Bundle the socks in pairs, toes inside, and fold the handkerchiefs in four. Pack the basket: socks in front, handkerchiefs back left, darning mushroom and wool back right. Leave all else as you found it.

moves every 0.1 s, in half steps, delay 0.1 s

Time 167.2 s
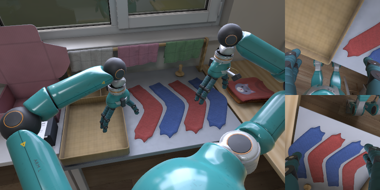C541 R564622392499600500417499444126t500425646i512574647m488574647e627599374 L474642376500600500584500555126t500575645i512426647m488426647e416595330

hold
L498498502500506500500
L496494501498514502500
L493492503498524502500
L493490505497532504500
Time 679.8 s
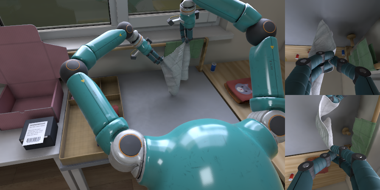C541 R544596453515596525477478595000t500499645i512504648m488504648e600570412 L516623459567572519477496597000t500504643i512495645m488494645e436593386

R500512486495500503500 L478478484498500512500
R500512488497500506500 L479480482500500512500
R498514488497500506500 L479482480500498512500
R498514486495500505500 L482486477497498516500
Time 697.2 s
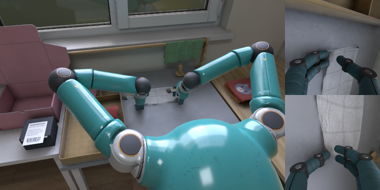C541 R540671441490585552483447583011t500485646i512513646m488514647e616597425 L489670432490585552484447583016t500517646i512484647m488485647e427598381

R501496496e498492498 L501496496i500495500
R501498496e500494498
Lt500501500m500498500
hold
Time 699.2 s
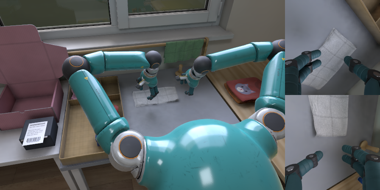C541 R551656444490588547483452586039t500471646i512528647m488528647e630592418 L500655435490596526428475565047t500533646i512468647m488469647e439591387

R522482512494500497500 L519488509490468486500
R522484512 L518488511490470486500
R520484513496500499500 L518490511490468486500
R522484512496502499500 L516492511491466490500
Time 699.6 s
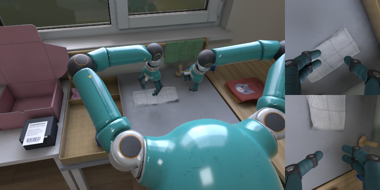C541 R556652447491589545482455587039t500471646i512528647m488528647e635590415 L505653437495598517413488547047t500533646i512468647m488469647e443591390

R522482512496502499500 L516494513493466495500
R520482512496500499500 L516496515492466497500e527492511
R520482513496500499500 L514496514492466497500
R522482512496500499500 L514496514492464497500
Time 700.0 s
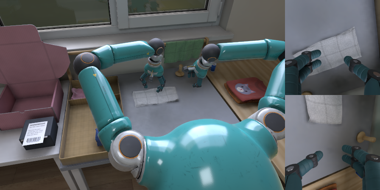C541 R560648449492590542483457589039t500471646i512528647m488528647e639591412 L508651439497600509403495523047t500533646i512468647m488469647e447590393

R522482512496500499500 L514496514493464495500
R522484512496500499500 L514498514495466495500
R520484512496500499500 L514500513494468497500
R516486511496500497500 L511498510494472497500
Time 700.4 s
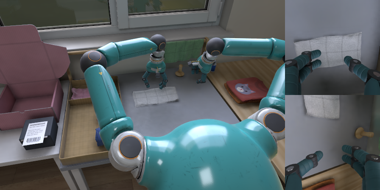C541 R565644452492592539482460590039t500471646i512528647m488528647e642591410 L511651442499600503400499497047t500533646i512468647m488469647e452590395

R513490508 L507498507496478497500
R508496503498500500500 L503500505498488500500
hold
R500500500
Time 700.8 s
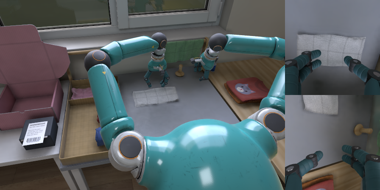C541 R568642453493593537482462591039t500471646i512528647m488528647e644591409 L513651444500600500402500481047t500533646i512468647m488469647e455590397

hold
hold
L501510504t500495500i500505500m500505500
L501522508500502498500
L502532511t500498500i500501500m500501500
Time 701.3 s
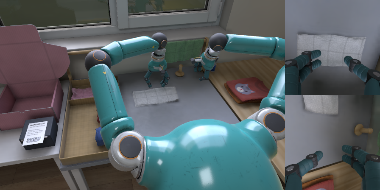C541 R568642453493593537482463591039t500471646i512528647m488528647e644591409 L513651444500600500402500481046t500532646i512469647m488469647e456591397

L502536512500502500500t500495499i500504499m500504499
L504538515500504500500t500499500i500501500m500501500
L504538515t500499500i500502500
L504538515500502500500
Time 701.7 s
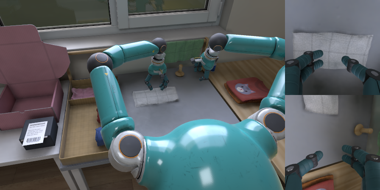C541 R568642453493593537482463591039t500471646i512528647m488528647e644591409 L514659447500600500401500483037t500527645i512473646m488473646e456595399

L502538512500502500500
L501538508500502500500
L501538506
L502532502
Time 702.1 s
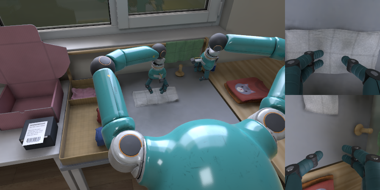C541 R568642453493593537482463591039t500471646i512528647m488528647e644591409 L515667450500600499401500484037t500528646i512474646m488473647e458600401

L502524500
L500512500
hold
hold
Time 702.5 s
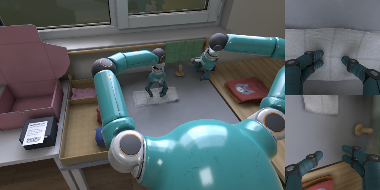C541 R568642453493593537482463591039t500471646i512528647m488528647e644591409 L515672450500600500401500485037t500528646i512474646m488473647e458602402

L500500500
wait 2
L500502500
L500506500
L500508500
L500510500
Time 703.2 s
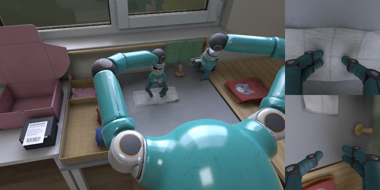C541 R568642453493593537482463591039t500471646i512528647m488528647e644591409 L515673450500600500401500485037t500528646i512474646m488473647e458602402

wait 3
Lt500499500
Li500499500
Li500499501
hold
L498510500500502500500
L498510500502502500500
L500510500502500500500
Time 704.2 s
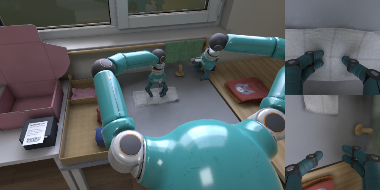C541 R568642453493593537482462591039t500471646i512528647m488528647e644591409 L515673450501600500401501485037t500528645i512474647m488474646e458603402

Li500498500
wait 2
Lt500498500i500501500m500501500
Lt500495499i500504500m500504499
L500512500t500492498i500506499m500506499
Li500506499m500506499
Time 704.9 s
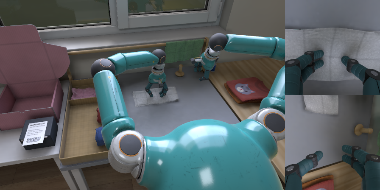C541 R568642453493593537482462591039t500471646i512528647m488528647e644591409 L515673450500600501401501485035t500527645i512474646m488474646e458602402

L498510500500500500500t500494499i500505499m500505499
Li500504500m500504500
Lt500497500i500503500
L498510498t500497500i500503500m500503500
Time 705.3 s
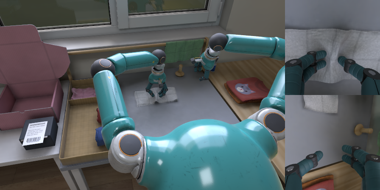C541 R568642453493593537482462591039t500471646i512528647m488528647e644591409 L515673450501600502401501485022t500519643i512480645m488480645e457603402

L498510498500500498500t500497500i500503500m500503500
Lt500497500i500503500m500503500
L498510500m500503500
L500510500498500500500t500498500i500503500m500503500
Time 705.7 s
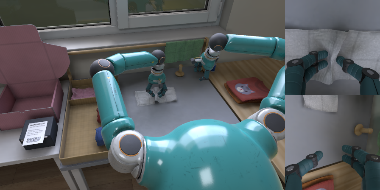C541 R568642453493593537482462591039t500471646i512528647m488528647e644591409 L515673450502600502401502485016t500516643i512483645m488483645e457603402

L500510500498500498500t500498500
Lm500502500
Lt500498500i500502500m500502500
L500510500500500498500m500502500
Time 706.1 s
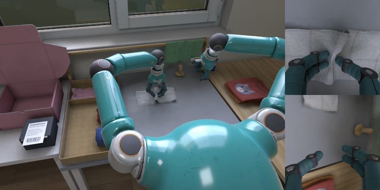C541 R568642453493593537482462591039t500471646i512528647m488528647e644591409 L515673450503600502401503485011t500514643i512486645m488485645e456603402

Lt500498500
Li500502500m500502500
hold
hold
L498510498t500499500m500502500
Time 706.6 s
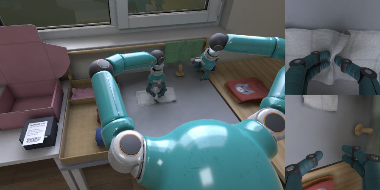C541 R568642453493593537482462591039t500471646i512528647m488528647e644591409 L515673450504600503401504485008t500512643i512487644m488487645e456603402

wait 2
Lt500499500
Lt500495499i500504499m500504499
L498508500t500494498i500505499m500505498
Li500506499m500506499
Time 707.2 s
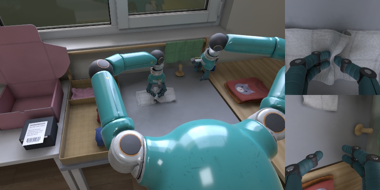C541 R568642453493593537482462591039t500471646i512528647m488528647e644591409 L515673450504600503401504485006t500511642i512488644m488488645e456603402

Lt500495499m500505499
Li500504499
Lt500495499i500504499m500504499
L498506500t500495498i500505499m500505499
Lt500495498
hold
L498504498t500494498i500505499m500506498
L498492498
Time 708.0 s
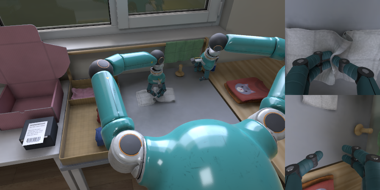C541 R568642453493593537482462591039t500471646i512528647m488528647e644591409 L515673450504600502401504485000t500508642i512492644m488491645e456603402

L498478500
L498460502t500493497i500506498m500506498
L498452502
L498450502
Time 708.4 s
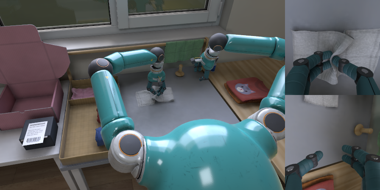C541 R568642453493593537482463591039t500471646i512528647m488528647e643591409 L514669450504600502401504485000t500507643i512492645m488493644e455601401

L497448504
L497448504
L497450504i500506498
L495450503
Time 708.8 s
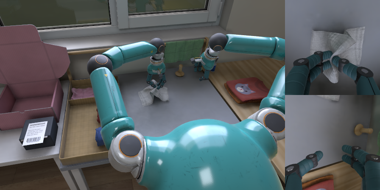C541 R568642453493593537482463591039t500471646i512528647m488528647e644591409 L514658451504600502401504485000t500507643i512492645m488493645e456596399

L495450505
L488456508498498502500
L482464511497498506500
L471472517497498508500
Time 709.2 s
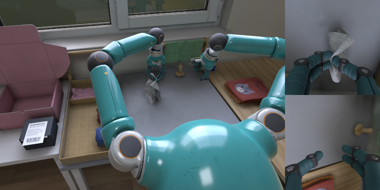C541 R568642453493593537482462591039t500471646i512528647m488528647e644591409 L512647452503600502401504485000t500507643i512492645m488493645e457592398

L462478520496496510500
L458482521496496512500
L460484522498496512500
L468486519498496510500
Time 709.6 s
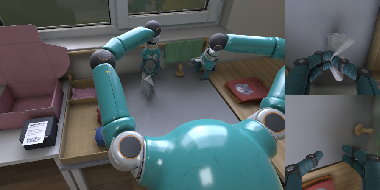C541 R568642453493593537482463591039t500471646i512528647m488528647e644591409 L505642456497600499402496482000t500507643i512492645m488493645e460591399

L475490514497498508500
L487496508
hold
L500500500
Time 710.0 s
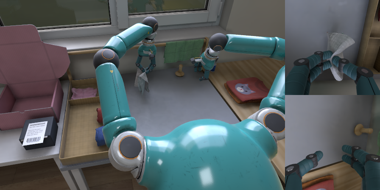C541 R568642453493593537482463591039t500471646i512528647m488528647e644591409 L499639459491600497402491481000t500507643i512492645m488493645e462591399

hold
hold
hold
hold
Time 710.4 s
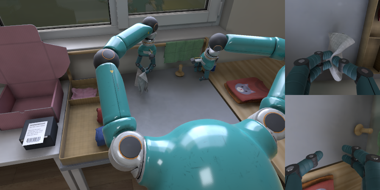C541 R568642453493593537482463591039t500471646i512528647m488528647e644591409 L499639459491600497402491481000t500507643i512492645m488493645e463591399

hold
hold
hold
hold
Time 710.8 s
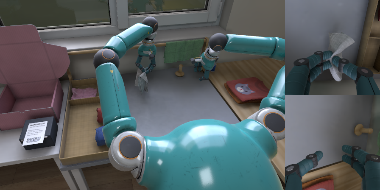C541 R568642453493593537482463591039t500471646i512528647m488528647e644591409 L499639459491600497402491481000t500507643i512492645m488493645e463591399

hold
hold
hold
hold
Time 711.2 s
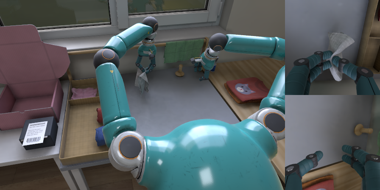C541 R568642453493593537482463591039t500471646i512528647m488528647e644591409 L499639459491600497402491481000t500507643i512492645m488493645e463591399

L489504502500500502500
L479508505499500504500
L468510507501500508500
L464512508500500510500
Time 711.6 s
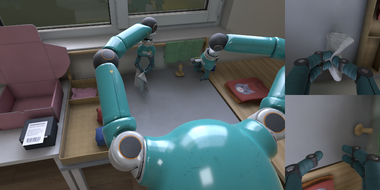C541 R568642453493593537482463591039t500471646i512528647m488528647e644591409 L497640460490599497402489481000t500507643i512492645m488493645e462591399

L464512508499500508500
L462514508499500508500
L462514508498500510500
L464514508498500510500
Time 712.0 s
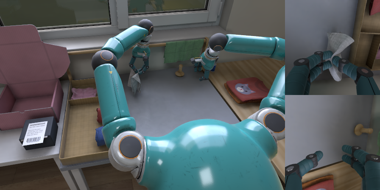C541 R568642453493593537482463591039t500471646i512528647m488528647e644591409 L489643461483599496403483481000t500507643i512492645m488493645e460592399

L464514508498500510500
L463514506498500510500
L463516502500500510500
L466518498498500510500
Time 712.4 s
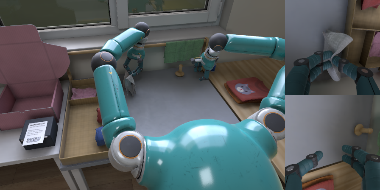C541 R568642453493593537482463591039t500471646i512528647m488528647e644591409 L481646463476597495405476481000t500507643i512492645m488493645e460594400

L466518498498500510500
L466518498498500510500
L464520496498500510500
L464520496498500510500e490498496
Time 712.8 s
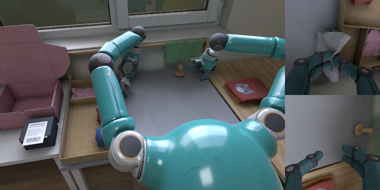C541 R568642453493593537482463591039t500471646i512528647m488528647e644591409 L473650463469595494407469481000t500507643i512492645m488493645e457595399

L466518498498500510500e492500497
L466516498498500510500
L464520496496500510500
L464514496499500508500
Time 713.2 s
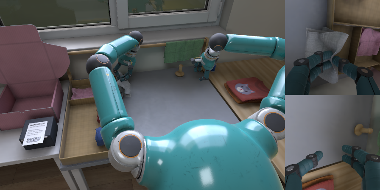C541 R568642453493593537482463591039t500471646i512528647m488528647e644591409 L465654462462592493410461482000t500507643i512492645m488493645e455596399

L463510494499500506500
L461506493499500504500
L459504493
L461502491500500502500
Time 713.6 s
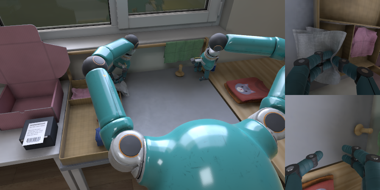C541 R568642453493593537482463591039t500471646i512528647m488528647e644591409 L456656461458590492411457482000t500507643i512492645m488493645e451597398

L461502491
L461502491500500502500
L459502491
L461502491500500502500
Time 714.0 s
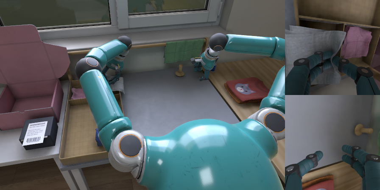C541 R568642453493593537482463591039t500471646i512528647m488528647e644591409 L448657459457590492412456482000t500507643i512492645m488493645e445597395

L461502493499500504500
L461500493
L461500491500500502500
L461502491500500502500
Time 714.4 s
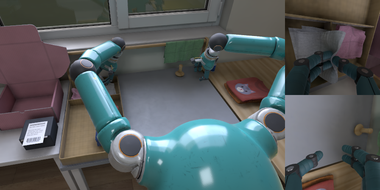C541 R568642453493593537482463591039t500471646i512528647m488528647e644591409 L439657458455589492413454483000t500507643i512492645m488493645e441597392

L467502492
L476500496500500502500
L488500498
hold
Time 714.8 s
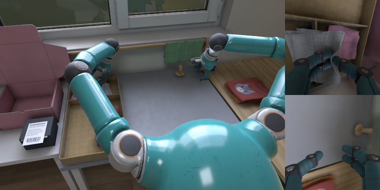C541 R568642453493593537482463591039t500471646i512528647m488528647e644591409 L432657456454588491413453483000t500507643i512492645m488493645e438598390

hold
hold
L492502499
L484506497
L476510496500500502500
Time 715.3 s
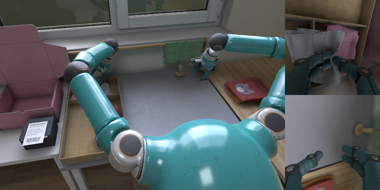C541 R568642453493593537482463591039t500471646i512528647m488528647e644591409 L431658456454588491413453483000t500507643i512492645m488493645e437598390

L472512495
L470512495500500502500
L470512495500500502500
L470512495500500502500
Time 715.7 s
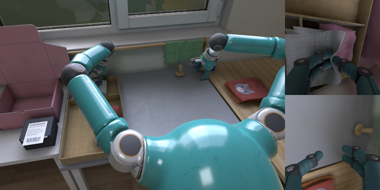C541 R568642453493593537482463591039t500471646i512528647m488528647e644591409 L425660455453588491414452483000t500507643i512492645m488493645e435599388

L470512495500500502500e494500497
L472512495500500502500
L472510495500500502500
L473512493
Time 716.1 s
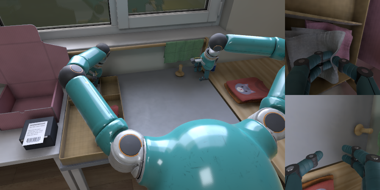C541 R568642453493593537482463591039t500471646i512528647m488528647e644591409 L419663454451587491415451483000t500507643i512492645m488493645e433600387

L473514493
L472516495
L472516495
L473516493
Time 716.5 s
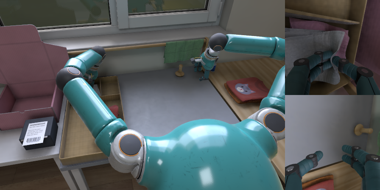C541 R568642453493593537482462591039t500471646i512528647m488528647e644591409 L413666453451587491415450483000t500507643i512492645m488493645e431601386

L473514493
L478512496
L484508497
L492504499
